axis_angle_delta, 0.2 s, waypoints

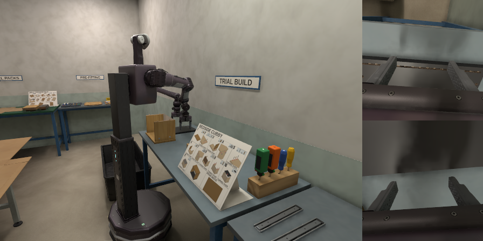R 524 25 53, 0 -1 -100, 97 -25 0, 90. L 577 225 53, 0 1 -100, 97 -26 -1, 90. Base. Camera -589 -1260 556, 62 75 -24, 77 -64 0

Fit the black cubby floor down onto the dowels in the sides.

right position: 0.1 -0.2 0.0
left position: 0.0 0.1 0.0
base: 0.0 0.0 0.0
